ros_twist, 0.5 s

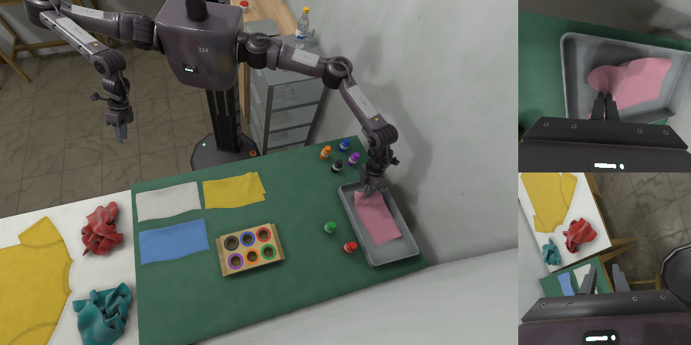R 433 -244 161, 49 -9 -87, -87 -11 -48, 28. L 424 757 43, 34 15 -93, 84 38 37, 3. Base. Camera 911 362 996, -46 -6 -89, -18 98 3

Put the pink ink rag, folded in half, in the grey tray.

right_twist: {linear: {x: 0.001, y: 0.000, z: 0.000}, angular: {x: 0.00, y: 0.00, z: 0.00}}
right_gripper: {position: 0.028}
left_twist: {linear: {x: 0.011, y: 0.010, z: -0.033}, angular: {x: -0.12, y: 0.24, z: 0.00}}
left_gripper: {position: 0.003}
cmd_vel: {linear: {x: 0.000, y: 0.000}, angular: {z: 0.000}}
